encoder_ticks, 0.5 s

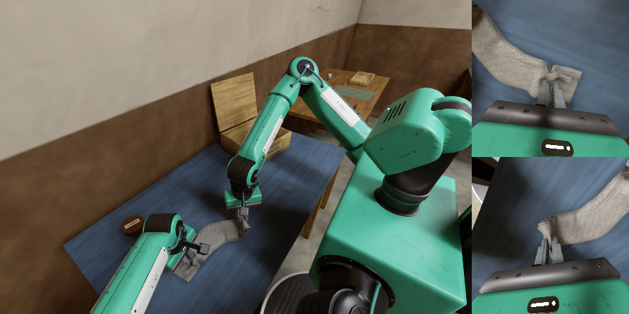R joints 126 5 -115 114 -61 60 -44, 400 59 862, -1 0 -100, 67 74 -1, 8. L joints 116 62 -120 125 -79 68 -116, 467 258 822, 2 -20 -98, -13 97 -20, 7. Torso joints 465. Base. Camera 139 441 1473, 48 -64 -61, -81 -59 -1
3477,2103,743,3346,1352,2728,1542,8,3371,2758,678,3466,1155,2817,730,7,465,0,0,2048

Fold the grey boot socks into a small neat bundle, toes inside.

3432,2043,767,3205,1364,2780,1377,8,3317,2876,713,3453,1264,2700,564,4,464,0,0,2048
